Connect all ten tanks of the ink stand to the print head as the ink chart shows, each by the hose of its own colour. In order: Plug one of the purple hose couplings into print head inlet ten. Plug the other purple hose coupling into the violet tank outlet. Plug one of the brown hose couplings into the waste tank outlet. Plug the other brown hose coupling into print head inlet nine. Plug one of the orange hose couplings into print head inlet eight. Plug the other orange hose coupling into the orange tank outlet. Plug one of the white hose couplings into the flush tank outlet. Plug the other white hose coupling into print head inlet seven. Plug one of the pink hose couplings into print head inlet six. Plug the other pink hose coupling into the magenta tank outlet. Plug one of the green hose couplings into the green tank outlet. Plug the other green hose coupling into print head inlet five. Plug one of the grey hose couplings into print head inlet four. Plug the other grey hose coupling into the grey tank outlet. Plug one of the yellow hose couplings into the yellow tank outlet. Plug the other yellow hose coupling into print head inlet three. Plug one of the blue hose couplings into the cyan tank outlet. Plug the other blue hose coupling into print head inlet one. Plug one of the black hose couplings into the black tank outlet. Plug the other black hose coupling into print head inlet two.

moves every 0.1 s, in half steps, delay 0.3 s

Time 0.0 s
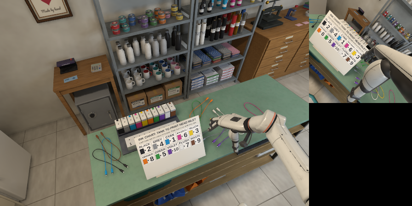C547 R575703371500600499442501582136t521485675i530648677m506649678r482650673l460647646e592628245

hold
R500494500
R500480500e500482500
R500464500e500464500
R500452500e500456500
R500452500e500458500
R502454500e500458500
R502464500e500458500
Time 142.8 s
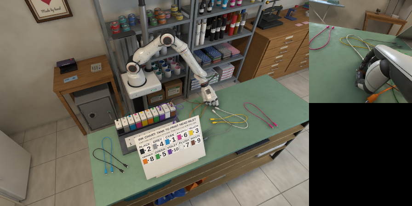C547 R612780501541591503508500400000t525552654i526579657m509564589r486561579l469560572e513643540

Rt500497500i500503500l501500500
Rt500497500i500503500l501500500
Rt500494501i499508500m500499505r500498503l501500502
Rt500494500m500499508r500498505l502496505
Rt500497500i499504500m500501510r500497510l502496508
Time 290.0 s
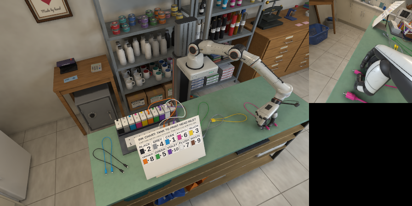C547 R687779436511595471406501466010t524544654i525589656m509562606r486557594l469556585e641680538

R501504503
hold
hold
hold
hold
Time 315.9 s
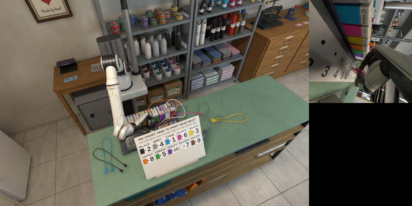C547 R488754429584554499501499600000t525553654i526579656m509564589r486561579l469559572e425643470

R497506501
R495504501
R490502501
R487502502
R484504500
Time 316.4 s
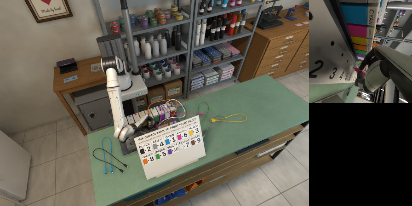C547 R488757429584554499501500600000t525553654i526579656m509564589r486561579l469559572e425645469

R481502500
R478502501
R486504501
hold
R497504501
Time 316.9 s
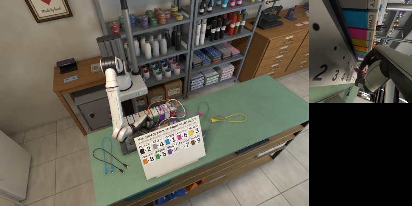C547 R485758429584554499501500600000t525553654i526580657m509564589r486561579l469559572e424645468

R497504501499500502500
R495504501i505479487
hold
hold
R496494500
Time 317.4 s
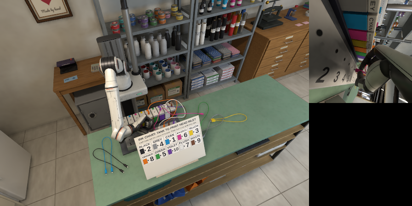C547 R484758429584554499502499600000t524553654i526580658m509564589r486561579l469559572e423645468

R495486501
R495478501
R496472502
R499472502
R501478503
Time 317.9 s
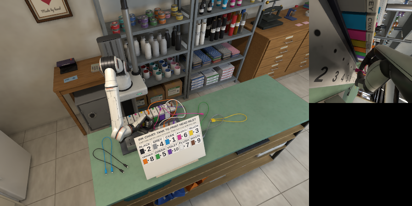C547 R484757429584554499502500600000t525553654i526580657m509564589r486561579l469559572e423644469

R501488503
hold
hold
hold
hold
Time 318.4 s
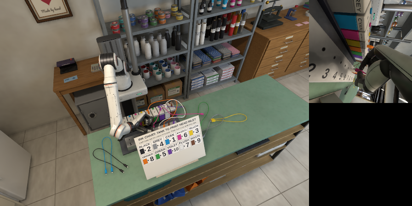C547 R483751429584554499502500600000t525553654i526580657m509564589r486561579l469559572e422641471

hold
hold
R502498501
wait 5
R511510504505502499500
R522520506511504497500
R522526506511502497500
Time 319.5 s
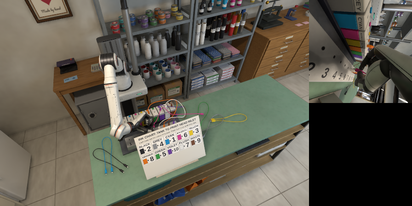C547 R484751429584554499501500600000t525553654i526580657m509564589r486561579l469559572e423641471

R514522504507502500500
R507516504503502499500
R501510503
R499508502
R497508501
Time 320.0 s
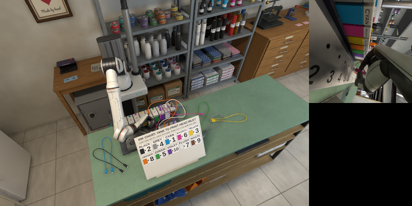C547 R488756430585553501503492600000t525553654i526580657m509564589r486561579l469559572e425646467

R495506501
R490506501
R487506502t504523486i505478486
R486506501
R484506500
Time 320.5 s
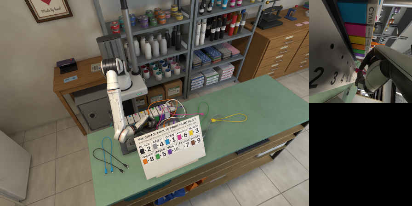C547 R488757430585553501504492600000t524553654i526580657m509564589r486561579l469559572e425647467

R483506501
R480506502
R478506501
R486508501
hold
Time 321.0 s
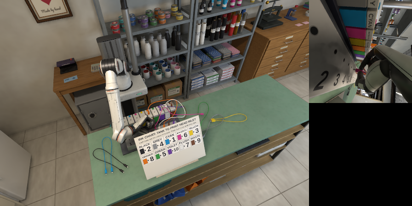C547 R486758430585552501504492600000t523553654i526580657m509564589r486561579l469559572e423647467

R499504502
hold
hold
R496504502
hold
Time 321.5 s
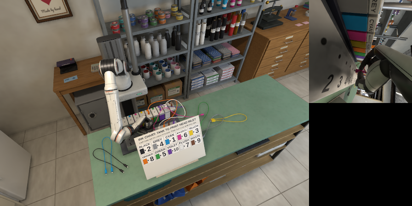C547 R483758429585552501504492600000t523553654i526580657m509564589r486561579l469559572e422647466

hold
hold
hold
R496494502
R496486502
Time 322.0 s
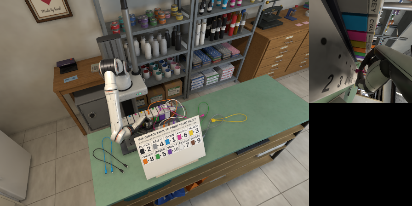C547 R483758429585553501504492600000t523553654i526580658m509564589r486561579l469559572e422647466

R498476503
R498472503
R499472502
R500478500
R500488500
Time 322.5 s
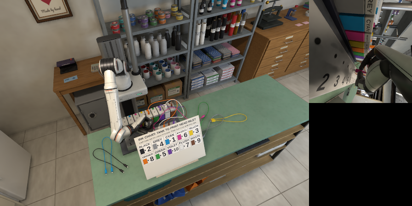C547 R483756429585553501504492600000t524553654i526580657m509564589r486561579l469559572e422646467

hold
R499498502
Rt506523487
R501500503
R505508503507500500500
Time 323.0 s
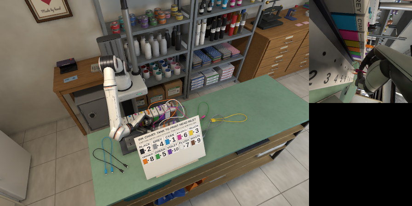C547 R483752429585553501504492600000t524553654i526580657m509564589r486561579l469559572e422643469

R510518503512502500500
R510522503510502499500
R505520503505502499500t503521488i504480487
R501516503t503520488i504481488
R500510500500500500500t503516491i503485491m500501499r500501498l500501499
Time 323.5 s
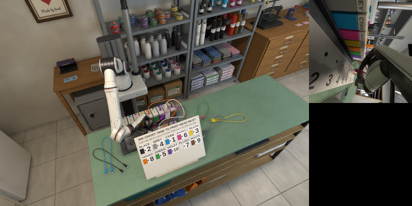C547 R484754430585553503504488599000t525553654i526580657m509564589r486561579l469559572e423646467

R499506502t503512493i501488493r500501499
R499506502t503513493
R496506502t503515492i502486492m500500501l501500501
R495506501t504518490i503484490r499500501
R492506502t504520489i504482489l501499501
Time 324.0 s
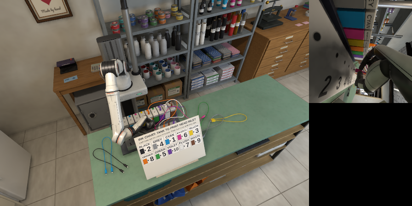C547 R485757430585552504504485599000t525553654i526580657m509564588r486561578l468560571e423649465

R490506501t505522488i505479487
R486506501t505523487
R484506500
R490506501i505478486
R497506501
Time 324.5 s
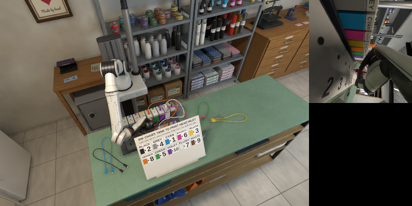C547 R484758430585552504505485599000t524553654i526580657m509564589r485561579l469559572e423650465

R500506500
hold
hold
R499498502
R499490502
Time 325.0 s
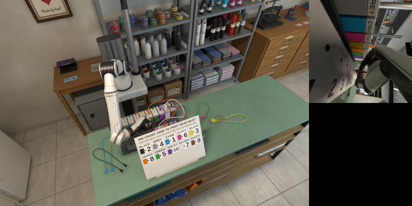C547 R483758429585552504505485599000t525553654i526580657m509564589r485561579l469559572e422650464

R501480503
R501472503t504519489i504481488m500500499r500501499
R499474502t503515492i503485491m500500498r500501498l500501499
R499480502t503511495i502489494
R499488502t502510495
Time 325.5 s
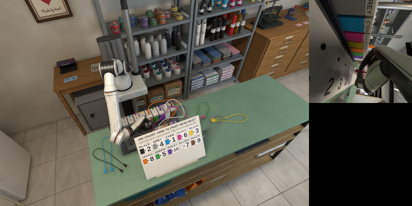C547 R483756429585552504505485599000t525552654i526580657m509564589r485561579l469559572e422649465

Ri502490494m500500501
hold
Rt502511494r500500501l501499501
R502500504t502512494i502489494m500500501
R516508505i502488493
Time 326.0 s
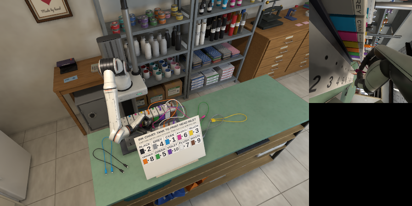C547 R483752429585553504505485599000t525552654i526580657m509564587r485562578l468560571e422646467

R529516506
R527520505t502513494
R517518506500500500500t502515492i503485491
R507512504t503518491i504483490
R501508503500500500500t503519490i504482489
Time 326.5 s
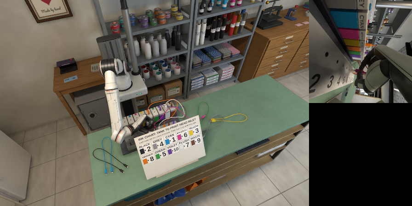C547 R486754430585553504504485599000t525552654i526580657m509564589r486562579l468560572e424647466

R497506501t503520490i502481489
R497508501t504521489i498479487
R496504500i504479487
R493502500t504519490i504481488
R490502501t505521489i505479487
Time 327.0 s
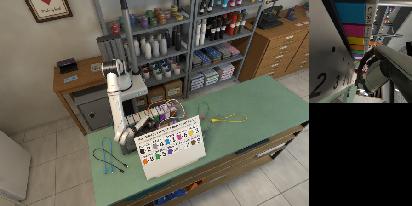C547 R488758430585553505504484599000t524553654i526580658m509564589r486562579l468560572e425650465

R488502500t505523487i505477485
R486502501t505524486i505476484
R483502501
R481504500
R479504499
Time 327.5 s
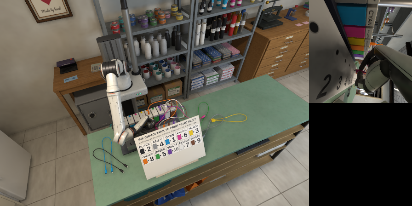C547 R487758430585552505504484599000t524553655i526580658m509564589r486562579l468560572e424650464

hold
R496506502
hold
hold
R498498503
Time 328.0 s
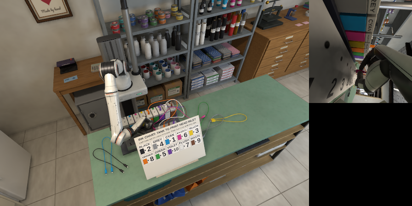C547 R483758429585552504504484599000t524553655i526580658m509564589r486562579l468560572e422650464

R498488503
R499478502
R499472502t504520489i504479487r500500499
R499474502t504516492i503483490m500500498r500501498l500501499
R499478502t503512495i502487493
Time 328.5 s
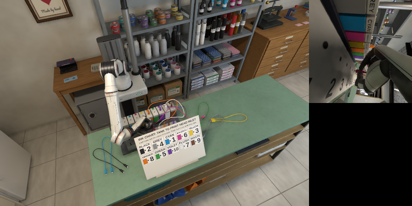C547 R483758430585553505504484599000t524553655i526580658m509564589r486562579l468560572e422650465

Rt503511495i502488493m500500499r500500499
R501496503m500500501l501499501
hold
hold
R502506501492496505500r499500501
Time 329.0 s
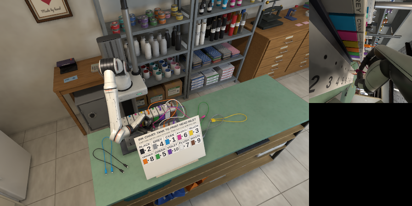C547 R483752430585553504504485599000t525552655i526580658m509564587r486562578l468561571e422646467

R507516500488494509500
R507518500488494509500t503513494i503487493m500500501
R504516500491496506500t503514493i503486492
R501512503495498504500t503517491i504484490
R499510502t503518491i503483490
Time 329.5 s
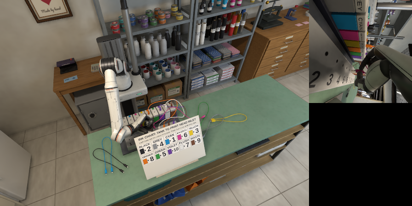C547 R484754429583555504502489599000t525552655i526580658m509565588r485561579l468559572e423646467

R499508502i502482489
R499506502
R497506501t504519490i499480487
R495504501t505522487i505478486
R493504500t505524486i505476484
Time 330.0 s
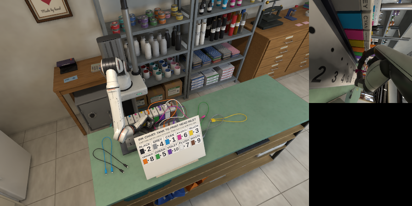C547 R485758429581558504500493600000t525553655i531580658m509565589r485561579l468559572e425646467

R491506499
hold
R495508501i505476484
hold
hold
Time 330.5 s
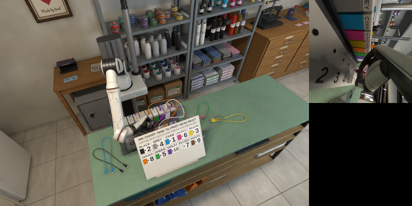C547 R484758429581558504501493600000t524553655i526580658m509565589r485561579l468559572e424647467

hold
R499496502
R499488502
R499478502t505523487i505478485
R499472502t504518490i504481488m500500498r500501499l501501499
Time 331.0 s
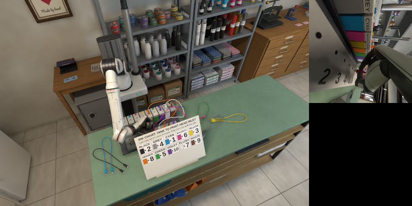C547 R483759429581558503501493600000t524553655i526580658m509565589r485561579l468559572e424647467

R499472502t504514492i503485491m500501497r500501498l500501498
R501478503t503511494i502488493m500500498l500501499
R501488503m500500501r500500499l501500500
Rm500499502r500500501l501499501
hold
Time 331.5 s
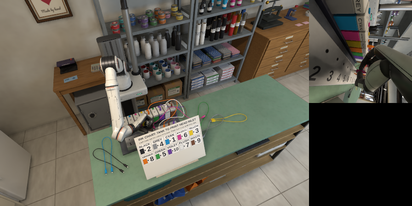C547 R483754429581558503501494600000t525552655i526580658m509565587r485562578l468560571e424644469

hold
hold
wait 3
R503508502497500501500
R510518503
R509522505
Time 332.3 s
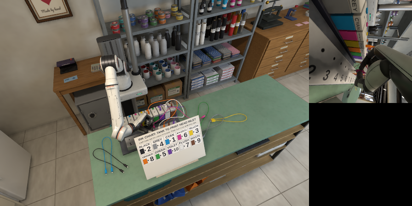C547 R484752429581558504500493600000t526552655i526580658m509564588r486562579l468560571e424643470

R505520503
R501514503t502512494i503487493l501500501
R499510502
R499506502t502513494i503487492
R499506502i502486491
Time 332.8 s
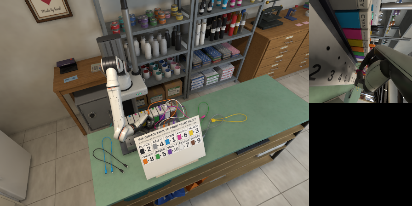C547 R485757430581559503500494600000t526552655i526580658m509564588r486562579l468560571e425645468

R497506501t501515493i502485491
R493506500t502517491i503483489
R488506500t503519490i504481488
R488506500t504522488i505478486
R493506500t504524487i505476485
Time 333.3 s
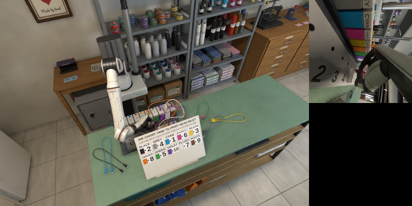C547 R485758429581559503501494600000t525552655i526580657m509564588r486562579l468560572e425646468

R496508500
Ri505476484
hold
R499506502
hold
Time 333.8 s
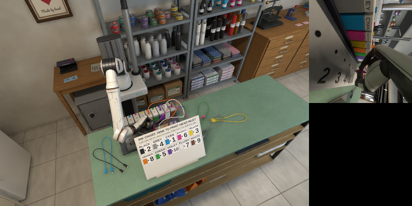C547 R484759429581558503501494600000t524553655i526580658m509564588r486562579l468560572e424646467

R499504502
R499498502
R499490502
R499480502
R498472503t504519489i504479486l501500500
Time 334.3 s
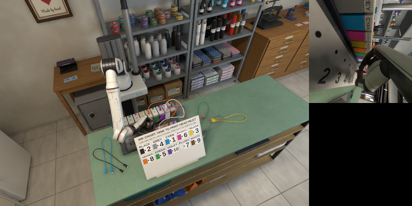C547 R484759429581559503501494600000t524553655i526580658m509564588r486562579l468560572e424646467

R498472503t504515492i503483489m500501498r500501498l500501499
R499478502t503511495i502487492
R500488500m500500499r500500499
Rm500499501l501499501
R499498502
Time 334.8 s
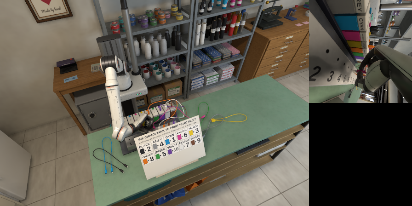C547 R483754429581559503501495600000t525553655i527580658m509564588r486562579l468560572e424643469

hold
R499500502m500500501r500500501
R497508501502500497500
R496516502504502493500
R496520502504502493500
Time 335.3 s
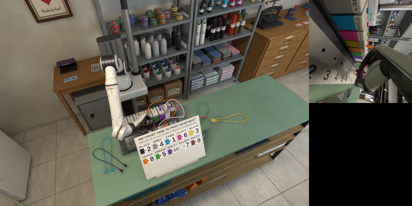C547 R484753429581559503501494600000t525552655i526580658m509564588r486562578l468560571e424643470

R496520502505500496500
R497514501
R499510502
R499506502
R499506502
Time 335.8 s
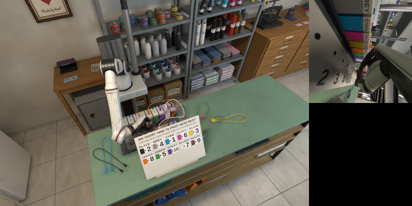C547 R483757429583555505501491600000t525552655i526580658m509564588r486562579l468560572e423647466

R499506502
hold
R499502502t502513493
R497502501t502515492i503485491
R499504502t503518491i504483490
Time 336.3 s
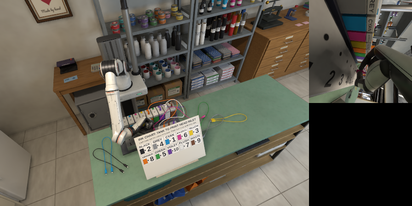C547 R483759429583555505501491600000t525552655i526579657m509564588r486562579l468560572e423649465

R499506502t503520489i504481488
Rt503522488i502478486
Rt505523487i497476483
Rt507523487
Rt507521488i503477484
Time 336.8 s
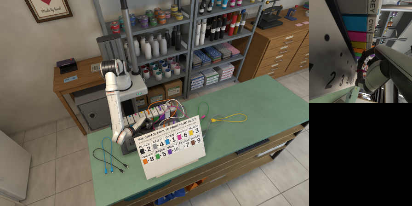C547 R483760429583555505501491600000t523553655i532580658m509564588r486562579l468560572e423649465

Rt507517490i504481487m500500499r499500499
Rt506513493i503485490l500501499
R501502503t506511494i503488492l501500500
R499504502t503511494
R499508502t503514493i502486492m500500501
